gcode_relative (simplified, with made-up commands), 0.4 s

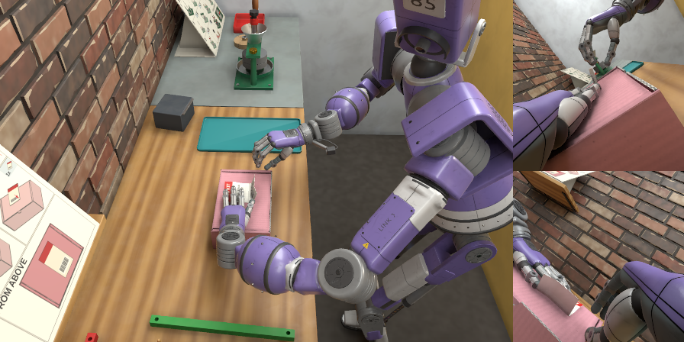R 425 -109 895, 59 21 -78, 73 26 63, 19, tips 15 29 124, 21 64 126, 4 63 125, -13 64 122. L 491 48 800, 4 -43 -90, -7 90 -43, 30, tips 55 -104 75, 27 -144 96, 4 -154 101, -18 -144 96. Base. Camera 395 828 1752, 4 -73 -69, -100 -4 -1

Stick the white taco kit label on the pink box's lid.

T1 G91 G1 X9.5 Y-0.9 Z-23.2 A-0.1 B0.3 C0.1 S19.4
T2 G91 G1 X0.1 Y4.7 Z3.5 A0.9 B-0.3 C-0.2 S15.4
T2 M100 (thumb) -1.8 -1.1 -0.4
T2 M100 (middle) 1.1 -1.0 -0.8
T2 M100 (ring) 0.3 1.3 2.9
